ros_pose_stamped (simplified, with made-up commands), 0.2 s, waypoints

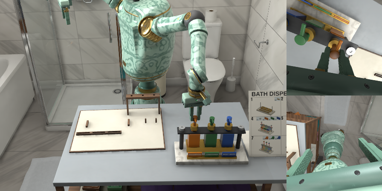R 443 -120 439, 0 0 -100, 0 -100 0, 110. L 67 742 198, 0 -1 -100, 98 -21 0, 21. Base. Camera 669 1741 1032, -29 -80 -53, -93 36 -3
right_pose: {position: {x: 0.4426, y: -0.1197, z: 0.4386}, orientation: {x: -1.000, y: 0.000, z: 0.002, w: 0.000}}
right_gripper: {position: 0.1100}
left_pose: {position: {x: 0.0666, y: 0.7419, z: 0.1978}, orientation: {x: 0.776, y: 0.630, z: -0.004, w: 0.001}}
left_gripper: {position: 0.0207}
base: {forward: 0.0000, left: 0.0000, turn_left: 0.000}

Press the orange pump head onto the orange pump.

right_pose: {position: {x: 0.4434, y: -0.1192, z: 0.4393}, orientation: {x: -1.000, y: 0.000, z: 0.000, w: 0.000}}
left_pose: {position: {x: 0.0666, y: 0.7419, z: 0.1758}, orientation: {x: 0.774, y: 0.633, z: 0.001, w: 0.000}}
left_gripper: {position: 0.0108}
base: {forward: 0.0004, left: -0.0003, turn_left: 0.000}
